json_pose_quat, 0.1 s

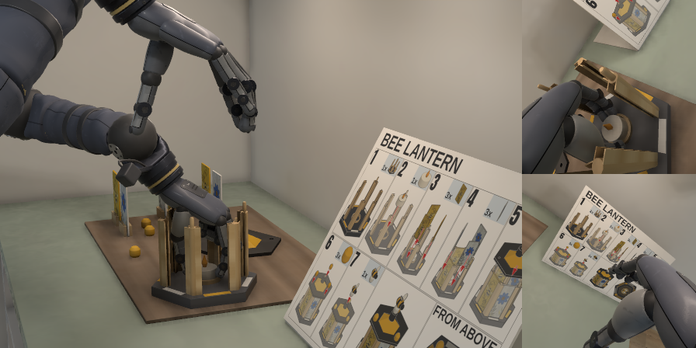R 554 -279 314, 0 0 -100, 100 0 0, 96, tips 15 -12 123, 21 106 124, 4 106 125, -13 107 122, -28 104 102. L 622 13 43, 2 6 -100, -93 37 0, 35, tips 15 -21 125, 24 -71 126, 6 -70 126, -10 -43 56, -22 -42 51. Camera 386 -1223 470, 25 94 -22, 97 -26 -1
{"right": {"position": [0.554, -0.279, 0.314], "rotation": [0.000, -0.707, -0.707, 0.000], "gripper": 0.096, "thumb": [0.015, -0.012, 0.123], "index": [0.021, 0.106, 0.124], "middle": [0.004, 0.106, 0.125], "ring": [-0.013, 0.107, 0.122], "little": [-0.028, 0.104, 0.102]}, "left": {"position": [0.622, 0.013, 0.043], "rotation": [0.028, -0.562, 0.827, 0.019], "gripper": 0.035, "thumb": [0.015, -0.021, 0.125], "index": [0.024, -0.071, 0.126], "middle": [0.006, -0.070, 0.126], "ring": [-0.010, -0.043, 0.056], "little": [-0.022, -0.042, 0.051]}}

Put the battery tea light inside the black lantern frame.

{"left": {"position": [0.622, 0.013, 0.065], "gripper": 0.043, "thumb": [0.015, -0.017, 0.125], "index": [0.024, -0.075, 0.126], "middle": [0.006, -0.076, 0.126], "ring": [-0.010, -0.042, 0.057], "little": [-0.021, -0.041, 0.052]}}
